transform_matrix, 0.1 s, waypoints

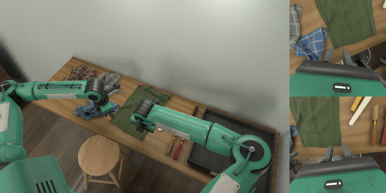R 521 6 84, 13 9 -99, 2 -100 -9, 33. L 527 191 85, 14 -13 -98, -58 -82 3, 32. Base. Camera 133 -191 927, 53 26 -80, 44 -90 0
right matrix: 0.992 0.018 0.128 0.521 0.007 -0.996 0.088 0.006 0.129 -0.086 -0.988 0.084; gripper: 0.033
left matrix: 0.804 -0.578 0.136 0.527 -0.565 -0.815 -0.128 0.191 0.185 0.026 -0.982 0.085; gripper: 0.032
base: 0.000 0.000 0.000

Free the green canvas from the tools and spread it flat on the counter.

right matrix: 0.996 0.013 0.092 0.516 0.008 -0.998 0.060 0.015 0.093 -0.059 -0.994 0.064
left matrix: 0.910 -0.402 0.103 0.527 -0.396 -0.915 -0.080 0.191 0.127 0.032 -0.991 0.065
base: 0.000 -0.001 0.000
